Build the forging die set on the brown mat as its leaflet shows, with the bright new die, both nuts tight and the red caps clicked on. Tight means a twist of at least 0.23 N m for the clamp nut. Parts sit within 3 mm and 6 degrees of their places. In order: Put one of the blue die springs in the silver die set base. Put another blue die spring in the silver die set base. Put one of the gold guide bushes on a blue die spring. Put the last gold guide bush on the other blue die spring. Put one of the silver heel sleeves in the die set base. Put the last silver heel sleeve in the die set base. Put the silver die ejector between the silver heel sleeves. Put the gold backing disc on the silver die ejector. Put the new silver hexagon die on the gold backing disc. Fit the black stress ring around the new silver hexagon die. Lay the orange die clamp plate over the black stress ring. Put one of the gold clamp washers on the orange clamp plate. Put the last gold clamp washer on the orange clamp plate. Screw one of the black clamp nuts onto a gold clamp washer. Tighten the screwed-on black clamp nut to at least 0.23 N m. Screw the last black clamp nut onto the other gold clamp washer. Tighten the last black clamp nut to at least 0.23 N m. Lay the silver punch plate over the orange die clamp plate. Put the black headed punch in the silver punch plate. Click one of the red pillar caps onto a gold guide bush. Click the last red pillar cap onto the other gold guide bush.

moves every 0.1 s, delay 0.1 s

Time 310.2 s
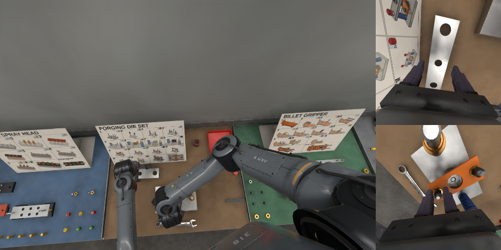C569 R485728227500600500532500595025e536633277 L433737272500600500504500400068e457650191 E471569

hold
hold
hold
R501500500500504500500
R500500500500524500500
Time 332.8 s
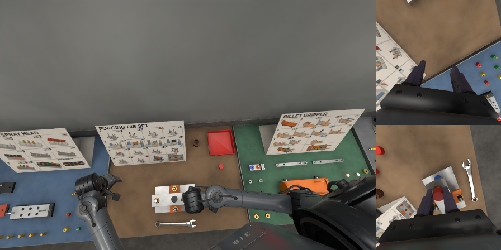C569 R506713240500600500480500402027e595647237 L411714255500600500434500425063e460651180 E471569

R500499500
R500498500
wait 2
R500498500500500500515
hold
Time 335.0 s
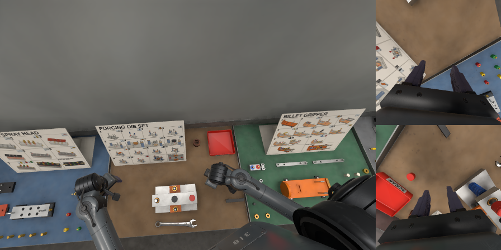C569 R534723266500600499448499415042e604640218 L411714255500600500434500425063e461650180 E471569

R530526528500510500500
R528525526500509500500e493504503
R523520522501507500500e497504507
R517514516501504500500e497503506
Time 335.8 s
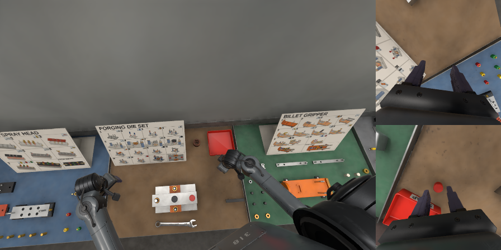C569 R550737280500600500434500425042e600642218 L411714255500600500434500425063e461651180 E471569

R500511501
R499521502
R499523502
R500520501
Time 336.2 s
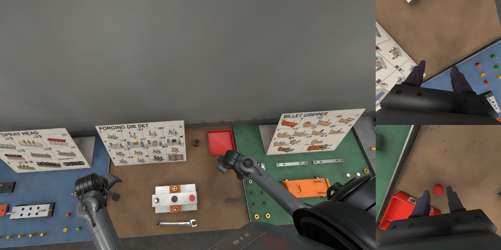C569 R549743281500600500434500425042e599643222 L411714255500600500434500425063e461650180 E471569

R500512500
hold
hold
hold
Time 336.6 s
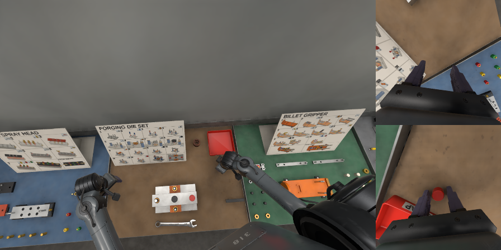C569 R550747281500600500434500425042e599644224 L411714255500600500434500425063e461650180 E471569

R501500500500500500460
R500500500500500500460
R500500500500500500460
hold
R500500500500500500465
hold
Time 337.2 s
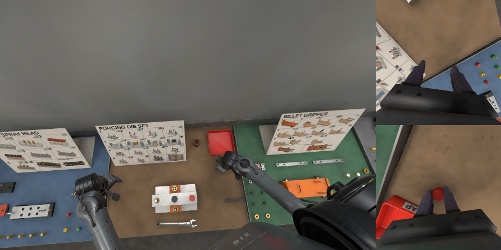C569 R550747281500600500434500425027e599644224 L411714255500600500434500425063e461650180 E471569

hold
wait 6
R496485498
R490471495
R478469488
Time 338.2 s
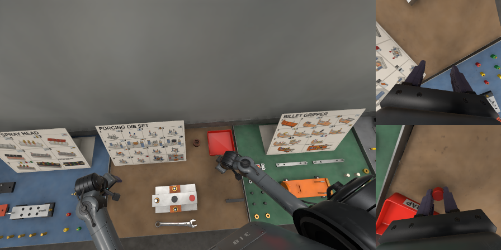C569 R548741280500600500434500425027e600643221 L411714255500600500434500425063e461650180 E471569

R465472482
R457475479
R456478478
R456479478
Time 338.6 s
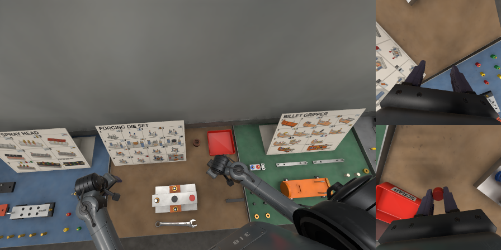C569 R530729271500600500434500425027e599643221 L411714255500600500434500425063e461650180 E471569

R456479478
R456479478
R457480477
R456480477
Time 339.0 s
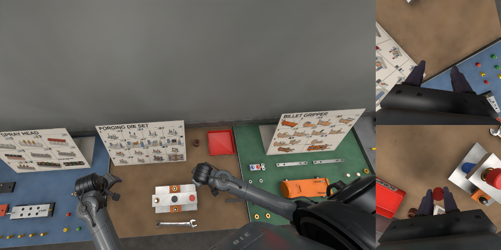C569 R511720262500600500434500425027e594646229 L411714255500600500434500425063e460650180 E471569

R455480478
R455482477
R454485476
R454486476
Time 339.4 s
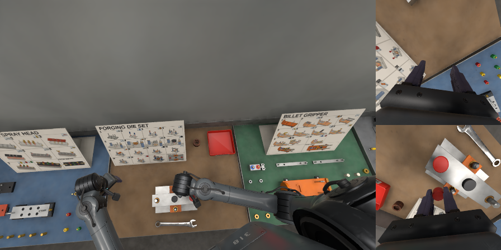C569 R491712252500600500434500425027e580650237 L411714255500600500434500425063e460650180 E471569

R453487477
R453489477
R455490477
R463493481
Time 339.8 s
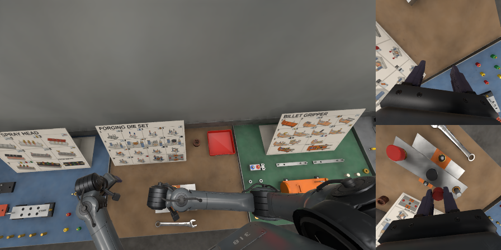C569 R471707242500600500434500425027e561650239 L411714255500600500434500425063e460650180 E471569

R472497486
R485499492
hold
hold
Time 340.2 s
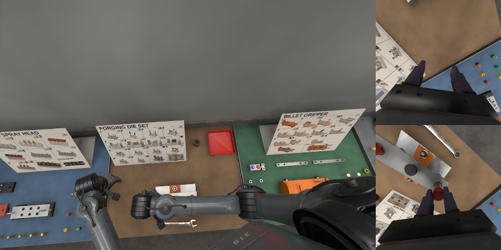C569 R463706238500600500434500425027e554649238 L411714255500600500434500425063e461650180 E471569

hold
hold
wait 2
R500507500
R500513500
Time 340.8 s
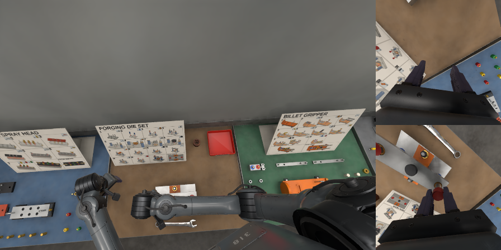C569 R463707238500600500434500425027e554649238 L411714255500600500434500425063e461650180 E471569

R500514500
R500512500
R500512500
R500510500
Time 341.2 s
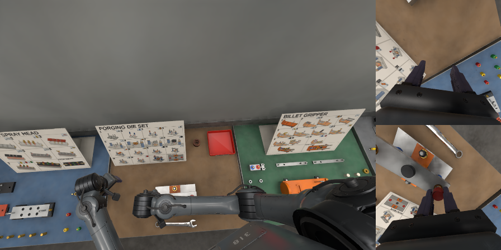C569 R463713238500600500434500425027e553649238 L411714255500600500434500425063e461650180 E471569

hold
hold
R500507500
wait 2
R500504500
R500501500
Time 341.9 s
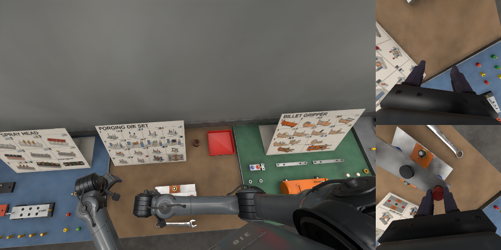C569 R463713238500600500434500425027e553649238 L411714255500600500434500425063e460651180 E471569

R500499500
R499498500
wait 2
R499498500500500500510
hold
R499499500
hold
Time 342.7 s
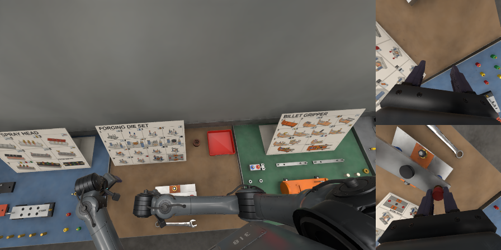C569 R463713238500600500434500425032e553649238 L411714255500600500434500425063e461650180 E471569

R500499500
R501498500
R502485500
R505473500
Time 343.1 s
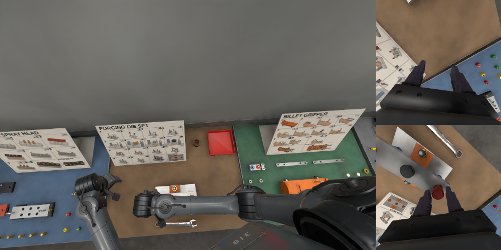C569 R463710238500600500434500425037e554649238 L411714255500600500434500425063e461651180 E471569

R523479503
R542492506
R552500507
R552503507
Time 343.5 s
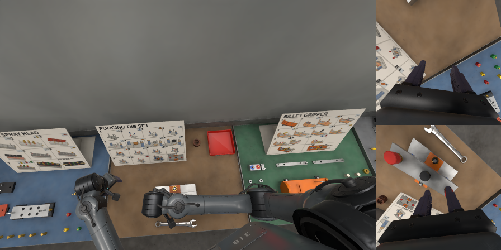C569 R478704240500600500434500425037e569650239 L411714255500600500434500425063e461650181 E471569

R552503507
R552503507
R552504507
R552504507
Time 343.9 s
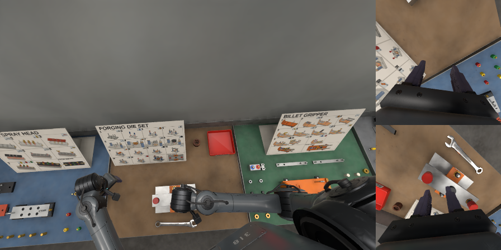C569 R501705243500600500434500425037e592647238 L411714255500600500434500425063e461650181 E471569

R552506507
R551509507
R549514507
R547516506
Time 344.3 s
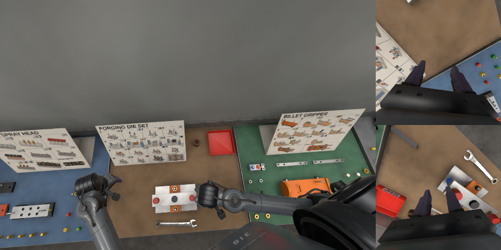C569 R524709246500600500434500425037e612639231 L411714255500600500434500425063e461650181 E471569

R538514505
R528511504
R515507503
hold
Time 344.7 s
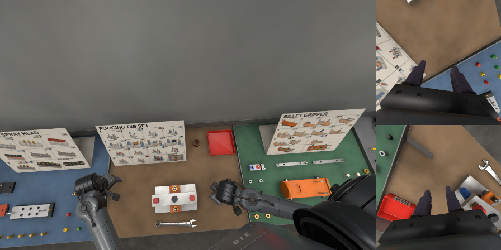C569 R537714247500600500434500425037e620632223 L411714255500600500434500425063e461650181 E471569

hold
hold
L514500500499503499465
L530501499498506499500
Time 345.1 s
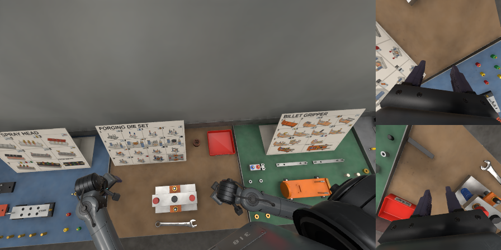C569 R536714247500600500434500425037e620632224 L413714255501600499432500426063e461650180 E471569

L542501499498510498500
L546501499497513497500
L547501500496515496500
L546501499496515496500
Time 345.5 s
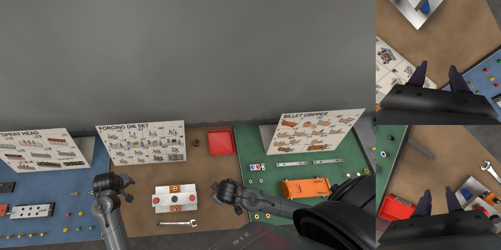C569 R537714247500600500434500425037e620632224 L433715254504600494420500440040e465650175 E471569

L544501498496515497500
L542501498495516497500
L541500499495516497500e507500505
L542500500495516497500
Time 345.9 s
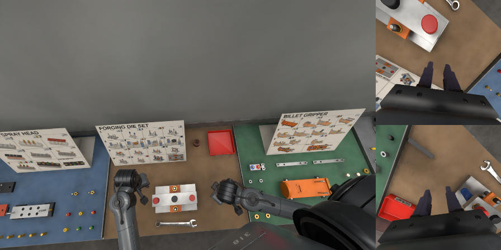C569 R536714247500600500434500425037e620632224 L451715253505599486408500461028e468650175 E471569

L544501499495516498500
L545501498495516498500
L545501498495514498500
L545501499496512499500
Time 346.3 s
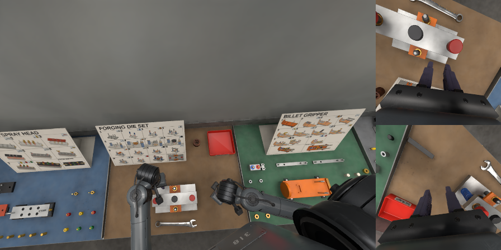C569 R536714247500600500434500425037e620632224 L471715252504597478401500484028e470650177 E471569

L538501500497509499500
L527500499498506499500
L514500500499503500500
hold
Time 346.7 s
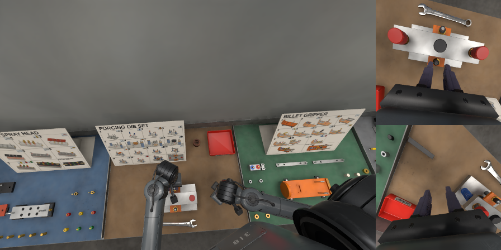C569 R537714247500600500434500425037e620632224 L484715252501597474400500494028e471650179 E471569

L500500500
hold
L500501500
L500508501500501499500
L500515501500503500500
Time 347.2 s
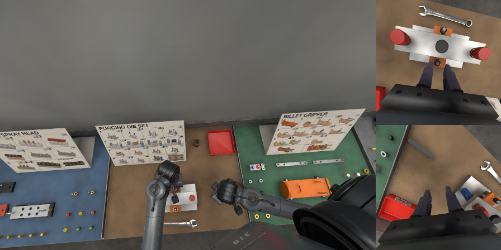C569 R536714247500600500434500425037e620632224 L484716252501597474400500494028e471650180 E471569

L500520500
L499521500
L500520500
L500516500
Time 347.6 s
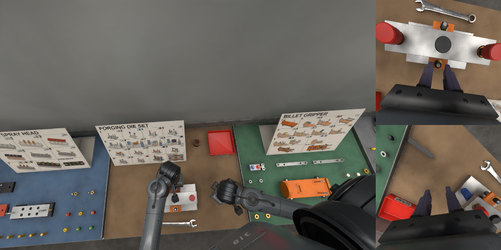C569 R536714247500600500434500425037e620632224 L484725252500597474400500496028e467650182 E471569

L500509501
hold
hold
hold
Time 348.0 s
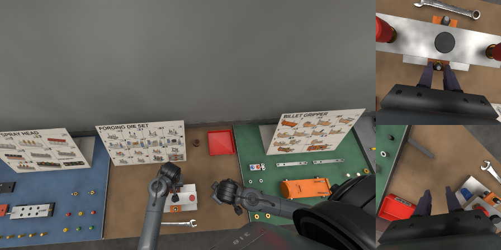C569 R536714247500600500434500425037e620632224 L484728253501597474400500496028e466650183 E471569

L500500500500500500472
hold
hold
hold
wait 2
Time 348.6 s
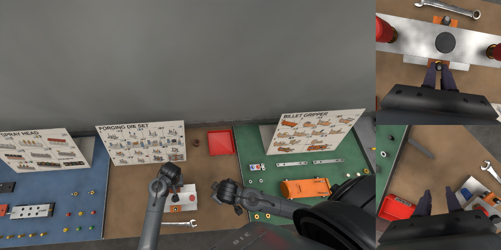C569 R537714247500600500434500425037e620632224 L484728253501597474400500496016e466650183 E471569

hold
hold
L500499500500507500500
L500499500500514500500
L500499500500517500500
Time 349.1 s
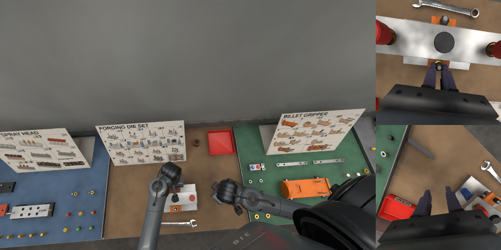C569 R537714247500600500434500425037e620632224 L484728253498597474400500506016e465650184 E471569

L500499500500518500500
L500499500500518500500
L500499500500517500500
L499499500500513500500
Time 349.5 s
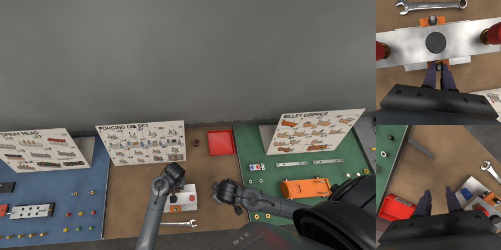C569 R537714247500600500434500425037e620632224 L484728252492597476405500530016e462650186 E471569

L499499500500509500500
hold
hold
L499499500499507500500
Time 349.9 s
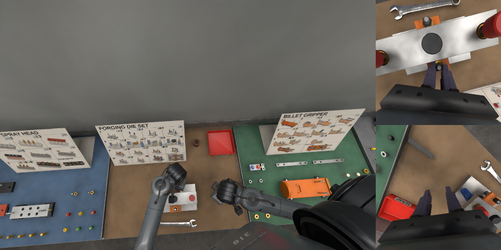C569 R537714247500600500434500425037e620632224 L484728252491597476407500536017e461650186 E471569

L499499500499511500500
L499499500500510500500
L499500500500507500500
hold
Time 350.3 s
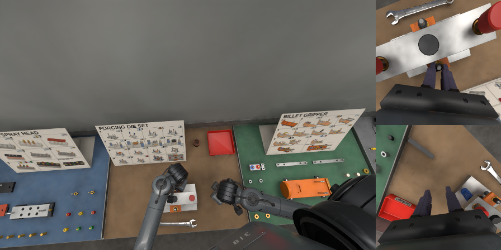C569 R537714247500600500434500425037e620632224 L484728252488597477412500547017e460650187 E471569

L499500500500502500500
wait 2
L499500500500501500510
L499500500500501500508
hold
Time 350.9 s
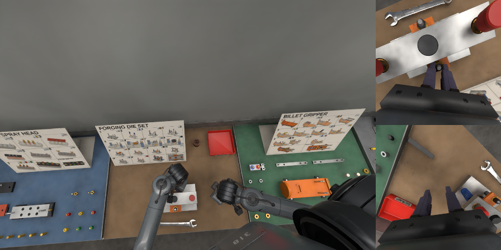C569 R537714247500600500434500425037e620632224 L484728252488597477412500548017e460650187 E471569

hold
L501496502
L501490505501500499500
L500483507504496498500
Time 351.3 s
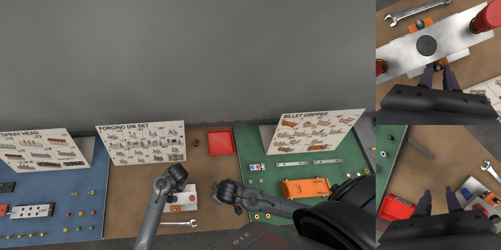C569 R536714247500600500434500425037e620632224 L484727253488597478412500548025e461650187 E471569

L498477509508491497500
L492475508510487496500
L482476506510485496500
L469480501510484497500
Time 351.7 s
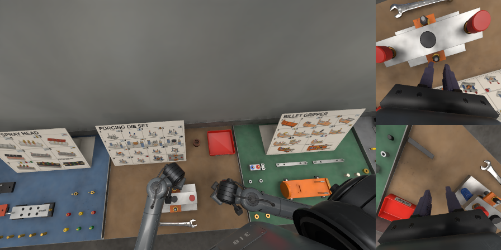C569 R537714247500600500434500425037e620632224 L482717257496599488406500535025e463650178 E471569

L457486497508485498500
L449492494506487499500
L447496492504490500500
L447499490502491500500
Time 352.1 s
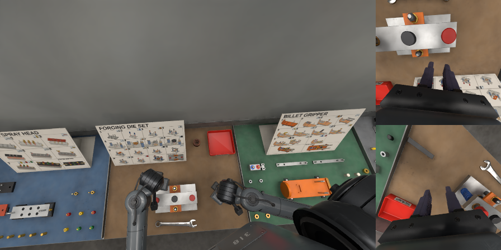C569 R536714247500600500434500425037e620632224 L462711255500600499401500514025e464649168 E471569

L448500489501492500500
L451500489500494500500
L457500490
L467501493500498501500
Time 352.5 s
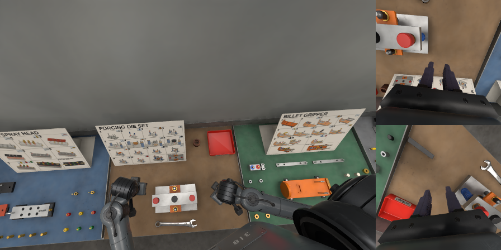C569 R536714247500600500434500425037e620632224 L440711250501600500400501504025e469649169 E471569

L478501496
L488500497
hold
hold
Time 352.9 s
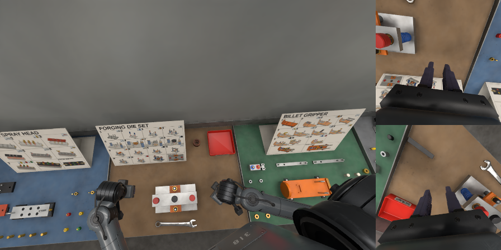C569 R536714247500600500434500425037e620632224 L432711249500600500400500502025e468649170 E471569

hold
hold
hold
hold
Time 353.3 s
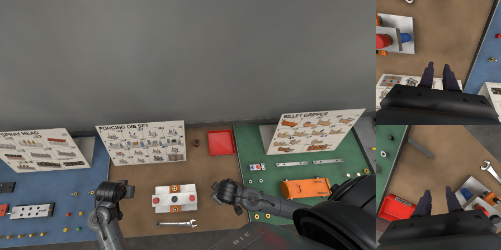C569 R537714247500600500434500425037e620632224 L432711249500600500400500502025e468649170 E471569

hold
hold
hold
hold
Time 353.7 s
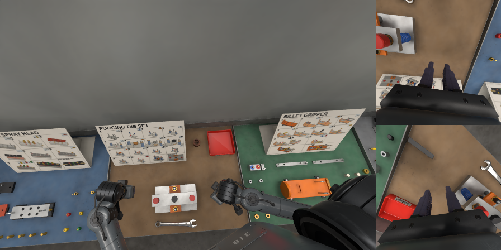C569 R536714247500600500434500425037e620632224 L432711249500600500400500502025e468649170 E471569

hold
hold
hold
hold
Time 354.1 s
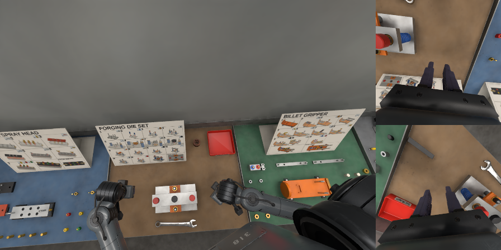C569 R536714247500600500434500425037e620632224 L432711249500600500400500502025e468649170 E471569

done
